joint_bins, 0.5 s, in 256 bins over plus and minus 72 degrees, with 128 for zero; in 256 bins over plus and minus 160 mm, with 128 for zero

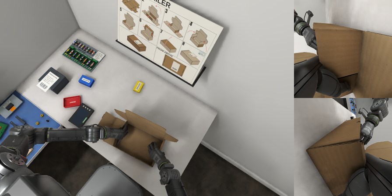R joints 36 43 -81 89 85 -12 -86, 459 -88 24, 56 15 -82, -14 99 8, 60, tips 13 3 104, 17 76 105, 3 75 105, -11 76 102, -22 74 92. L joints 5 42 -50 103 10 -22 -37, 433 132 29, 71 13 -69, -12 99 6, 0, tips 13 -33 105, 17 -42 105, 5 -43 104, -11 -42 102, -22 -41 91. Torso joints 833. Base. Camera 325 -120 1112, 29 23 -93, 61 -79 0

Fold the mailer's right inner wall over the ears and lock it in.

127 128 129 128 128 128 128 150 128 137 128 128 123 128 128 125 128 128 122 128 128 122 129 128 128 128 128 128 128 128 0 128 128 128 128 128 128 128 128 128 128 128 128 128 128 128 128 128 128 128
